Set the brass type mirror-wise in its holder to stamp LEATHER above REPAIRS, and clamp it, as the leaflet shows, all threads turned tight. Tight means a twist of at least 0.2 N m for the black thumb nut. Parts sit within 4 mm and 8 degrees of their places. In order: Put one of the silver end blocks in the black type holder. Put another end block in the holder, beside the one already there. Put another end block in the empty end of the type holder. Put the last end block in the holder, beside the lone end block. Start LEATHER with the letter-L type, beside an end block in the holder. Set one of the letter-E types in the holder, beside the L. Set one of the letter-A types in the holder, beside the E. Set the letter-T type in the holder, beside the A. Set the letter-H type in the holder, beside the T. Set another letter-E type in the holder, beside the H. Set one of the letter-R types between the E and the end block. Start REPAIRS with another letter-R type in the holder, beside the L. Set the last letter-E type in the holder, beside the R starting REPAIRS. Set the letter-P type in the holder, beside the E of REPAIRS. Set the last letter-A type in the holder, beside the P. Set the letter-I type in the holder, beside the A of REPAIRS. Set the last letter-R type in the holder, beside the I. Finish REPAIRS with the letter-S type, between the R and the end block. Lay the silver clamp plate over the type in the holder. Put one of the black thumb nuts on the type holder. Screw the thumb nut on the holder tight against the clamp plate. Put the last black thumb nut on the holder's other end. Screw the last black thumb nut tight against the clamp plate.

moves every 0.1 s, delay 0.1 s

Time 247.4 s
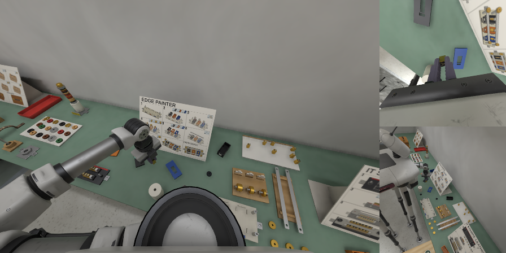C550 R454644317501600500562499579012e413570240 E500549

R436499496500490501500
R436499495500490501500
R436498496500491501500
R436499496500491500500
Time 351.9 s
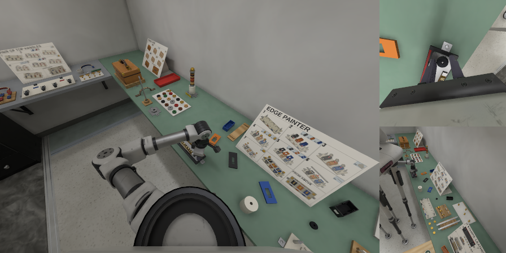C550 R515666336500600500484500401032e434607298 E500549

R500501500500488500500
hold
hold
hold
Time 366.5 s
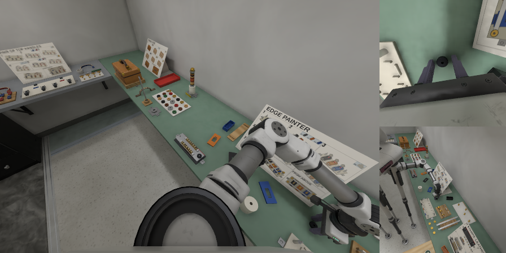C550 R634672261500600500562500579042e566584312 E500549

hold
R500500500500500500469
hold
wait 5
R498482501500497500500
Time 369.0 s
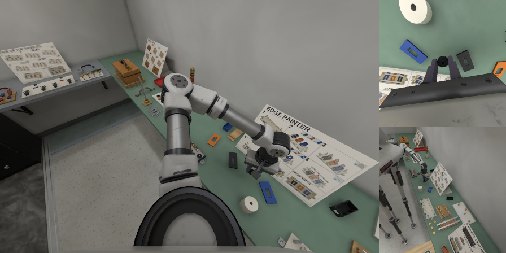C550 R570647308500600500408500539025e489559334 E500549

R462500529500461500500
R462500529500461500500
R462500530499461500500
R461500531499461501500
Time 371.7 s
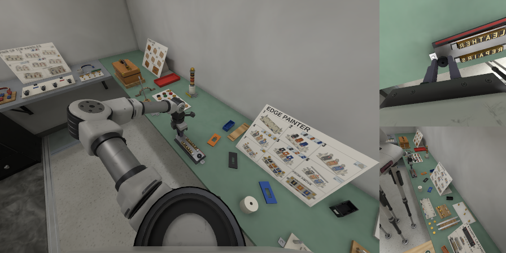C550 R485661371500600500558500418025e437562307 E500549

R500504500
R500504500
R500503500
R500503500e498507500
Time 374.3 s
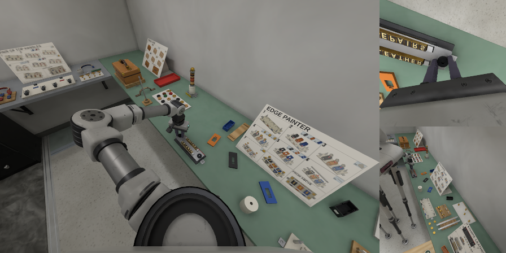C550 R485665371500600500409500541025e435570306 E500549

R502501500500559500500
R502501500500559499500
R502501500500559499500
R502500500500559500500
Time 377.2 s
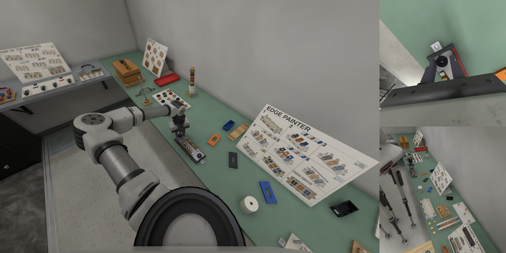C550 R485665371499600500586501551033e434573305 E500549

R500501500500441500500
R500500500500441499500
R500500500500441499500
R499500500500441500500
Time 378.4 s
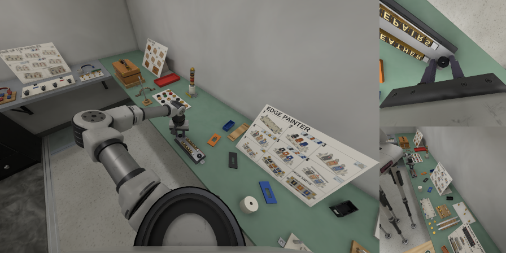C550 R485666371500600500400500491033e435571306 E500549

R500500500499441500500
R500500500499441500500
R500500500500441500500
R500500500500441500500
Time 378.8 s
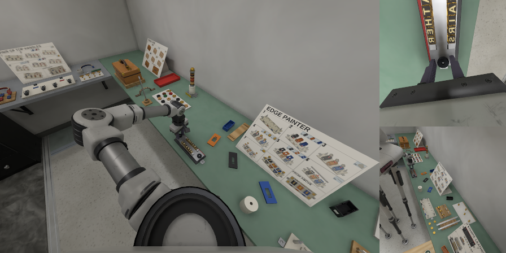C550 R485666371500600500445500417033e436569306 E500549

R501500500500441500500
R500500500500441500500
R500500500499441500500e501499501
R500500500499454500467
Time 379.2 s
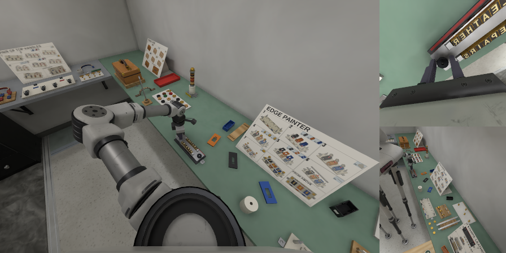C550 R485666371500600501530501405033e437567307 E500549

R500500500500478500500
hold
hold
hold
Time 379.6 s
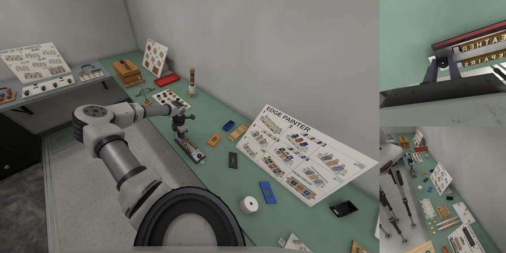C550 R485666371499600501558501418025e437567307 E500549

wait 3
R500500499500525500500
R500500499500550500500
R500500499500559500500
R500500499500559500500
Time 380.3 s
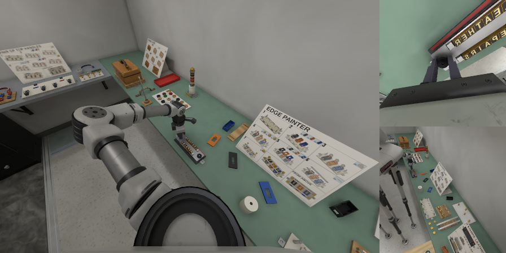C550 R485666371500600500514501401025e436568307 E500549

R500500500500559500500
R500500500500559500500
R500500500501559500500
R500500501501559500500
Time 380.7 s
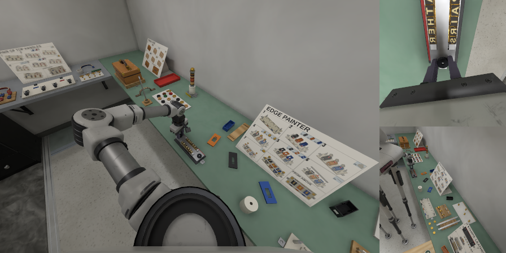C550 R485666371500600500431500427025e436570306 E500549

R500500501501559500500
R501500501501559500500
R501500501501559500500
R501500501501559500500
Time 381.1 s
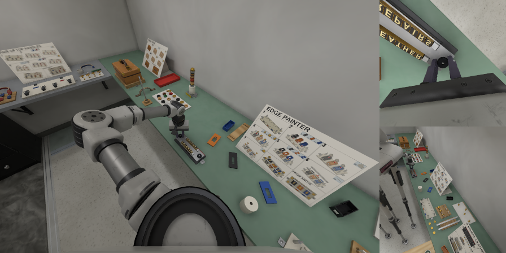C550 R485666371500600500400500508025e435571306 E500549

R501499501501559500500
R502499501500560500500
R502499501500560500500
R502499501501559500500
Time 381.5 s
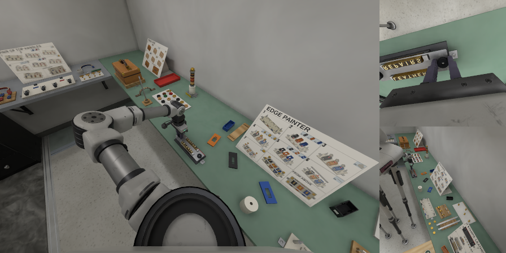C550 R485666371500600499444500583025e435572306 E500549

R503499500501559499500
R503499500500559499500
R503499500500559500500
R503499499500559500500
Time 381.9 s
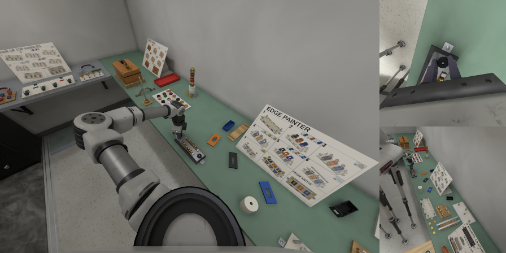C550 R485666371499600500530500596025e435573306 E500549

R503499499500559500500
R502499499500560499500
R502499499500560500500
R502499498500559500500
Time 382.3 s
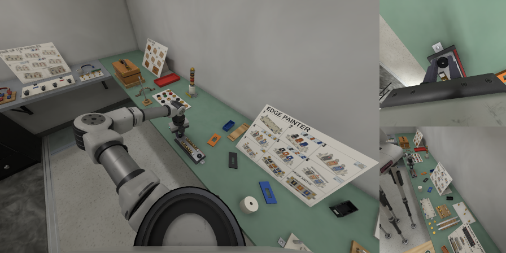C550 R485666371499600500593500536025e434573305 E500549

R502499498499559500500
R502499498499555500500
R501499498500534500500
R501499498500512500500
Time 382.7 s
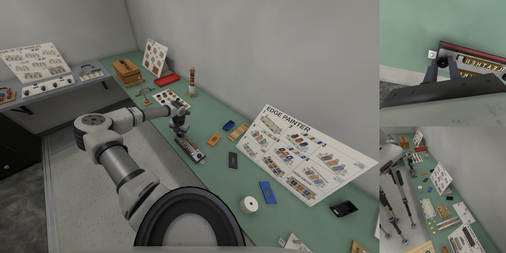C550 R485666371500600500590500457025e434574305 E500549

hold
hold
R501499499500500500510
R501499499500500500508
hold
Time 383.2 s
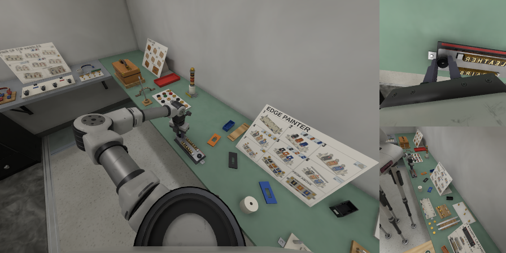C550 R485666371500600501588501452025e434574305 E500549

R500499499
R500500500499495500500
R500500500499475500500e499503499
R500500500500453500500
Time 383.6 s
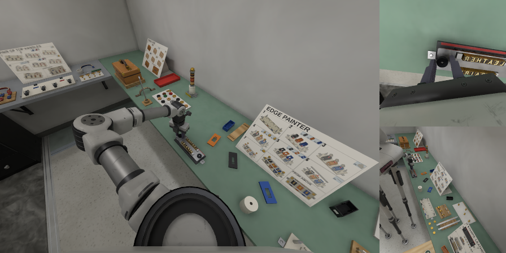C550 R485666371500600500589500455033e434574305 E500549

R500500500500443500500
R500500500500441500500
R500501500500441500500
R500500500500441500500
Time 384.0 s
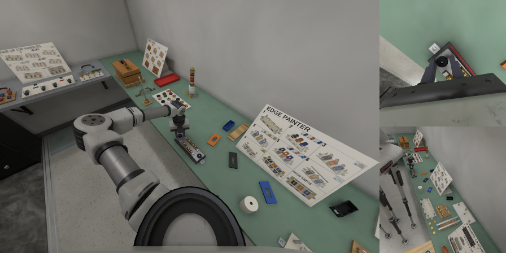C550 R485666371499600500595501532033e434574306 E500549

R500500500500441499500
R500500500500441499500
R500500500499441500500
R500500500499441500500
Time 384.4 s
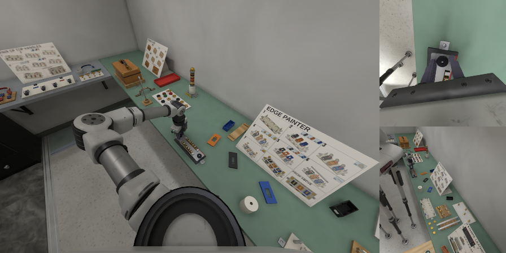C550 R485666371500600500535500594033e434573306 E500549

R500500500500441500500
R500500500500441500500
R500500500500441499500
R500500500500441500500
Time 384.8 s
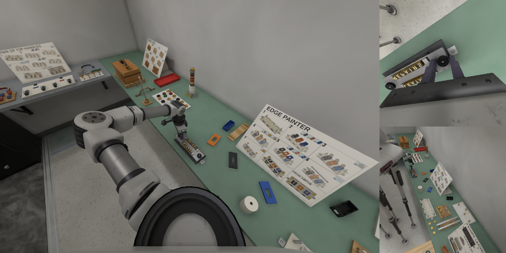C550 R486666371500600499449501586033e435572306 E500549

R500500500500441500500e499500499
R500500500500441500500
R500500500500441500500
R500500500500441500500
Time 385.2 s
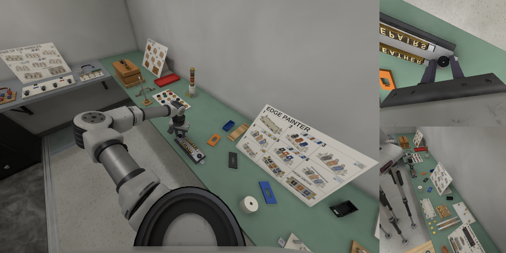C550 R485666371500600500401500514033e435572306 E500549

R500500500500441500500
R500500500500441500500
R500500500500441500500
R500500500500441499500
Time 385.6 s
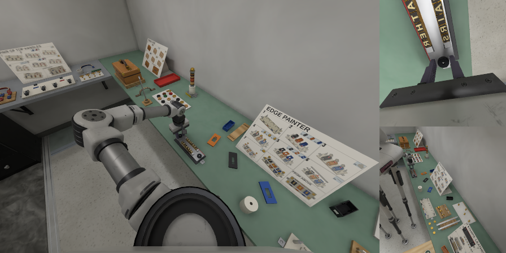C550 R485666371500600500428500431033e435570306 E500549

R500500500500441499500
R500500500499441500500
R501500500499442500500
R500500500500446500467
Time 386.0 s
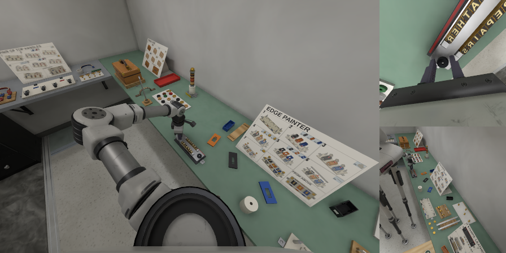C550 R485666371500600500509500400033e436568307 E500549

R499500500500466500500
R500499500500488500500
R500500500500498500500
hold
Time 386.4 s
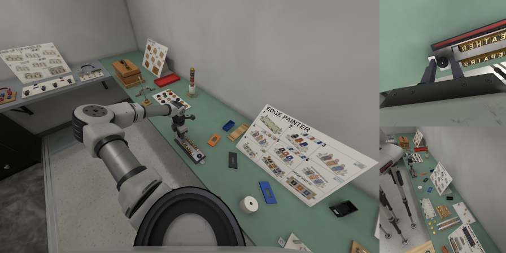C550 R485666371500600500557501418033e437567307 E500549

hold
hold
hold
R500500499500525500500
R500500499500550500500
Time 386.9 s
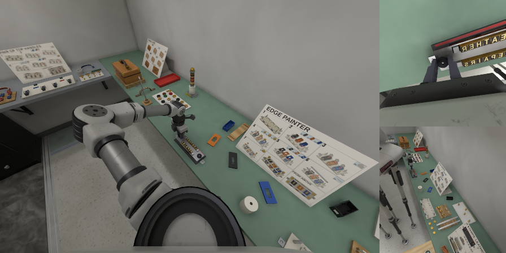C550 R485666371500600501553501415025e437567307 E500549

R500500499500559500500
R500500499500559500500
R500500500500559500500
R500500500501559500500
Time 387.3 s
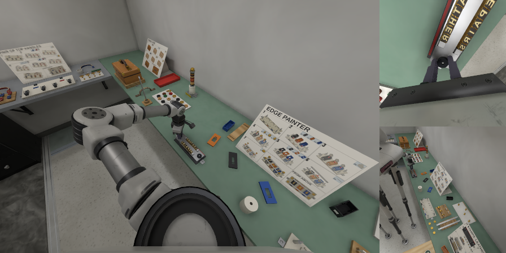C550 R485666371500600500469500405025e436568307 E500549

R500500500501559500500
R500500500501559500500
R501500501501559500500
R501500501501559500500
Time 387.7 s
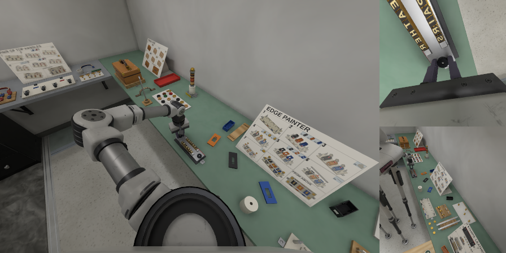C550 R485666371500600500406500465025e435570306 E500549

R501500501501559500500
R501500501500559500500e498505498
R501500501500559500500
R502500501501559500500
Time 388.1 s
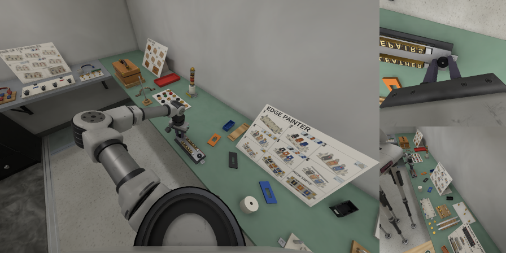C550 R485666371500600499414500551025e435571306 E500549

R502500501501559499500
R502500500500559499500
R502500500500560500500
R502500500500560500500
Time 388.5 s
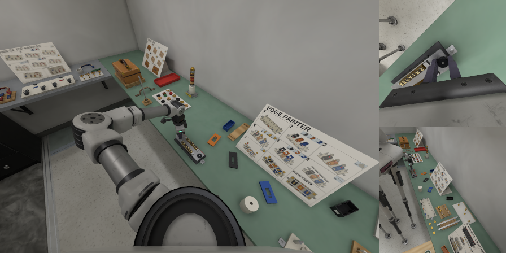C550 R485666371500600500485500599025e435572305 E500549

R503500500500559500500
R503500499500559500500
R502500499500559500500
R502500499500559499500
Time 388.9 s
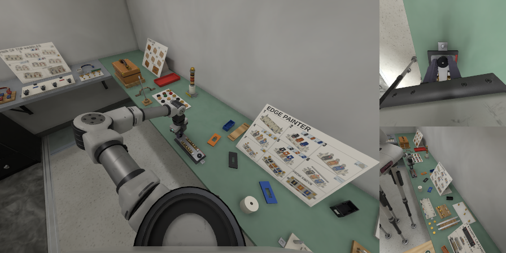C550 R485666371499600500568501573025e435573306 E500549

R502500499500559500500
R502500499500560500500
R502499499499560500500
R501499499499555500500
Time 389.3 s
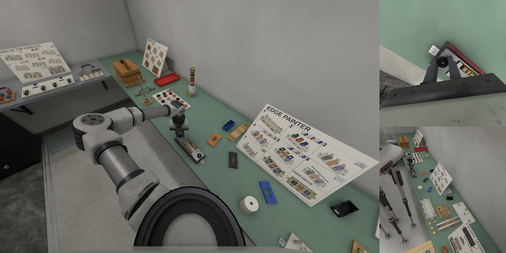C550 R485666371500600500600501492025e434573305 E500549

R501499499500534500500
R501499499500512500500
hold
hold
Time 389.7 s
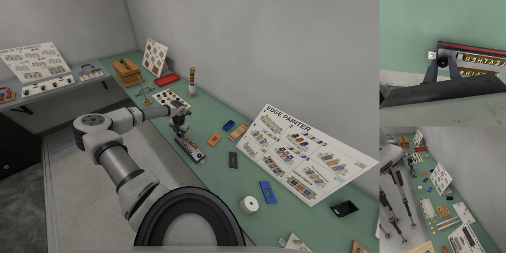C550 R485666371500600500588500452025e434574305 E500549

R501499499500500500510
R501499499500500500508
hold
hold
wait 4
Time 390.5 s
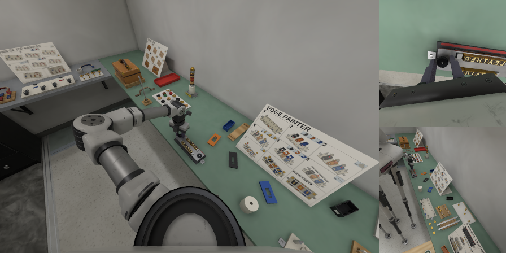C550 R485665371500600500588500452033e434574305 E500549

R500501500500496500500
R500500500500476500500
R500500500500455500500
R500500500500445500500
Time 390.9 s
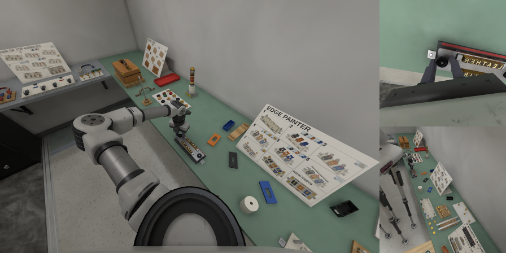C550 R485665371500600500594500466033e434573305 E500549

R500500500500443500500
R500500500500443499500
R500500500500443499500
R499500500499443500500e499501499
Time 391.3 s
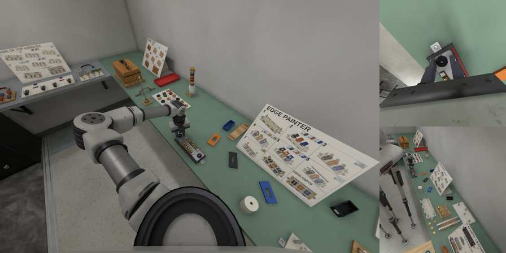C550 R486665371500600500588500548033e435573306 E500549

R500500500499443500500
R500500500500443500500
R500500500500443500500
R500500500500443499500
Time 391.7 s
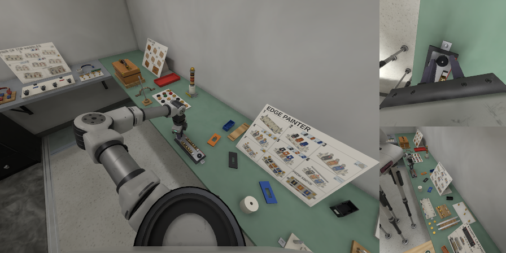C550 R485666371500600499520501598033e435573306 E500549

R500500500500443499500
R500500500500443500500
R500500500500443500500
R500500500500443500500
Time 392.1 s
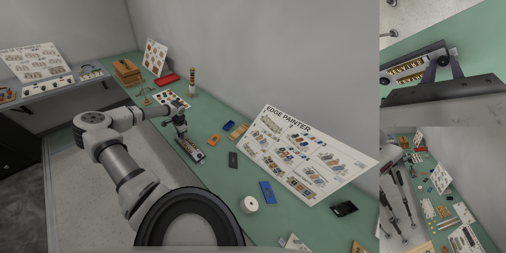C550 R485666371500600500438500579033e435572306 E500549

R500500500499443500500
R500500500500443499500e499500499
R500500500500447500467
R500500500500467500500
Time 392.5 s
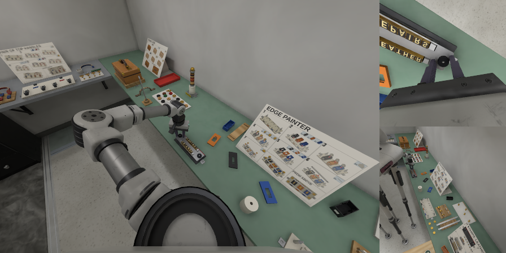C550 R485666371501600500400501504033e435571306 E500549

hold
R501500500
R501500500500500500500
hold
hold
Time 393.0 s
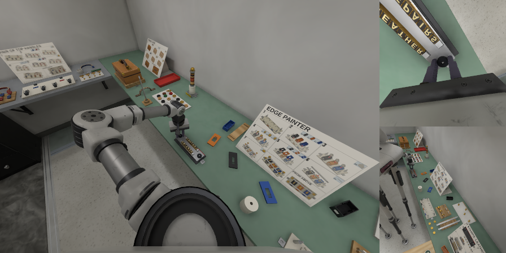C550 R485666371500600500403500475026e435571306 E500549

R501500500500524500500
R501500500500548500500
R501500500500557500500
R501500500500558500500
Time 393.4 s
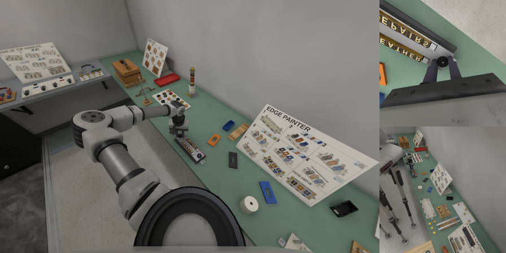C550 R485666371500600500402500519026e435571306 E500549

R502500500500559500500
R502500500500559500500
R501500499500558500500
R501500499500558499500
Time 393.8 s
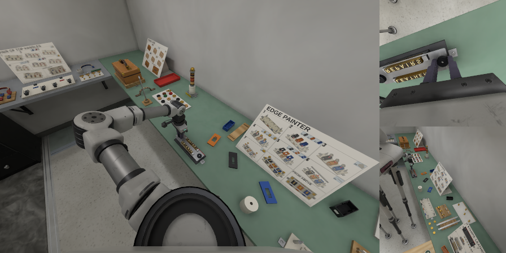C550 R485666371500600500451500587025e435572306 E500549

R501500499500558500500
R501500499500558500500
R501500500500558500500
R500500500500558500500
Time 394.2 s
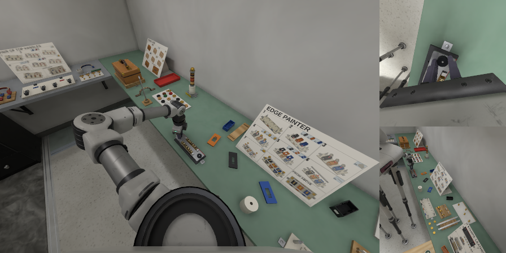C550 R485666371500600500534500594025e435573306 E500549

R500500500500558500500
R500500500500557500500
R500500501501557500500
R501500501501554500500
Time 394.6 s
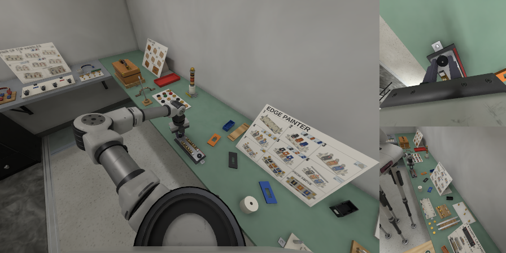C550 R485666371500600499593500536026e434573306 E500549

R501500500500534500500
R501500500500512500500
R501500500500503500500
hold
